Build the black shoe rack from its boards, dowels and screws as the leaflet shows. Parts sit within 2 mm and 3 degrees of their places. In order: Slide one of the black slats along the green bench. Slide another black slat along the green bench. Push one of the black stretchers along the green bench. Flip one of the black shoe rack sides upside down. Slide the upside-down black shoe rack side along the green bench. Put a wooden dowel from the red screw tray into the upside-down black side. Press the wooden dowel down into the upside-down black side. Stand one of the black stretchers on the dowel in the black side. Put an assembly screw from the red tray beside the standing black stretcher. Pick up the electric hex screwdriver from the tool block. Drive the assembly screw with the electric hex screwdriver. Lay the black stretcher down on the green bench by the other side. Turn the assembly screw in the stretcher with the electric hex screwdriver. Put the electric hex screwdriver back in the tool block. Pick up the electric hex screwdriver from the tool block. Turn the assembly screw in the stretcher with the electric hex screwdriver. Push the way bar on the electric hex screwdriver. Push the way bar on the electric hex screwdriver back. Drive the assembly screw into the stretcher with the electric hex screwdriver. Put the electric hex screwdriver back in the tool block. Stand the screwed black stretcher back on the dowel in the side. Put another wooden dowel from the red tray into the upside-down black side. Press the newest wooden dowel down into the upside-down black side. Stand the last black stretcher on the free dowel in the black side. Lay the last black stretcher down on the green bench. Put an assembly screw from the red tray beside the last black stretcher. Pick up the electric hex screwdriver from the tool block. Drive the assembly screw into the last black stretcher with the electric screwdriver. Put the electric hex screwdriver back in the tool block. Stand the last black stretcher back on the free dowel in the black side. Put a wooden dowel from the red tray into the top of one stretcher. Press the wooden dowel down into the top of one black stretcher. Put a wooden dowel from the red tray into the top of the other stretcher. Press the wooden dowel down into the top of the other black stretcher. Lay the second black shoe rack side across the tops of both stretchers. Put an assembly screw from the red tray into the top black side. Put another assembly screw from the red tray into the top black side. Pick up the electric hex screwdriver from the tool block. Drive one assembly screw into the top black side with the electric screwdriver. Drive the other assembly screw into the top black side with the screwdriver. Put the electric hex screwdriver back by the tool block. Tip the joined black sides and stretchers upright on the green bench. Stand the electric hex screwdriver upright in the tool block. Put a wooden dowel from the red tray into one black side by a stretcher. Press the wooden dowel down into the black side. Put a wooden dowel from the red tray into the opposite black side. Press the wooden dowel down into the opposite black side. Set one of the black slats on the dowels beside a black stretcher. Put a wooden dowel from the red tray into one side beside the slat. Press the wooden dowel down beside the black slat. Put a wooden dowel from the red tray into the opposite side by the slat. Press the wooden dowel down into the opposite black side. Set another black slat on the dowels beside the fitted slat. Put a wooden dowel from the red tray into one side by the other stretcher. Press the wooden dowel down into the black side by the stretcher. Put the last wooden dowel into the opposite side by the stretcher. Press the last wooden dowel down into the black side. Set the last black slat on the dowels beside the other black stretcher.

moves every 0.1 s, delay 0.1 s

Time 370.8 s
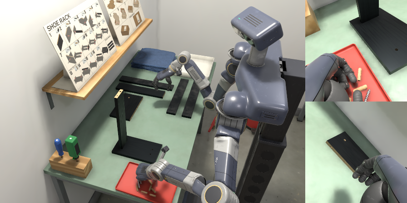C537 R519732578500600500400500506050t515514624i521579626m504580625r487580622l473582609e591736553 L499768450523592530590491457007t517469607i518437608m506457574r490460566l479461560e554687366

L501509500
L501505500500499500500
L501503500
hold
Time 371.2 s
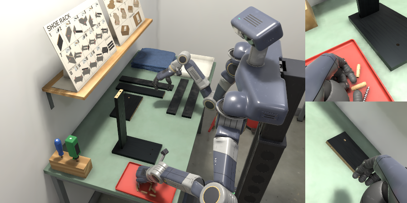C537 R519732578500600500400500506050t515514624i521579626m504580625r487580622l473582609e591736553 L498772450524592530590491458007t517469607i518437608m506457574r490460566l479461560e554689367

hold
hold
hold
Lt500495500i500505500
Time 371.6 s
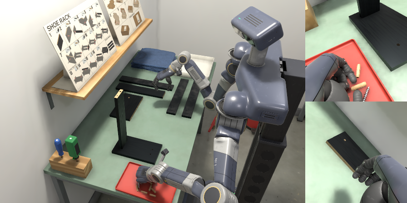C537 R519732578500600500400500506050t515514624i521579626m504580625r487580622l473582609e591736553 L498772450523593530590491458007t517469607i518437608m506457574r490460566l479461560e554690367

L502500500
Li500505500
Li501505500
Li501505500
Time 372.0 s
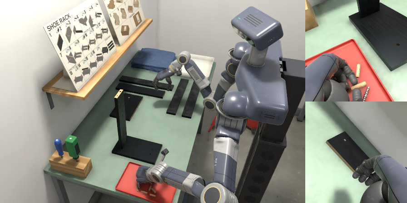C537 R519732578500600500400500506050t515514624i521579626m504580625r487580622l473582609e591736553 L499772450523593530590491458000t517464607i518442608m506457574r490460566l479461560e554690367

Lt500499500i501505500
Lt500498499i500504499
Lt500500499i500502499
Lt501498497i501504497m500500498r500500498l500499498
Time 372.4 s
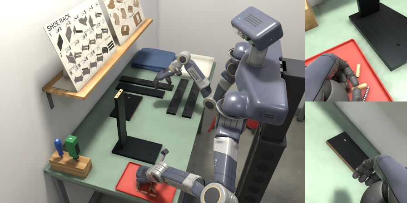C537 R519732578500600500400500506050t515514624i521579626m504580625r487580622l473582609e591736553 L499772450523592530590491458000t517464607i519446609m506457574r490460566l479461560e554690367

Lt501496497i501505496m500500497r500500497l501500497
Lm500500497l501500497
Lt500495498m500500497r500500497l501500497
Li501504498m500500497r500500497
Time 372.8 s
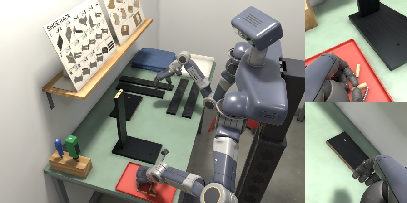C537 R519732578500600500400500506050t515514624i521579626m504580625r487580622l473582609e591736553 L499772450523592530590491458000t518464606i519446608m506456571r490460563l479461557e554690367

Lt500496498m500500497l500500498
Lm500500497r500500497l500500498
Lt500497499i500503498m500500497l500499498
Li500503499m500499498r500499499l500499499
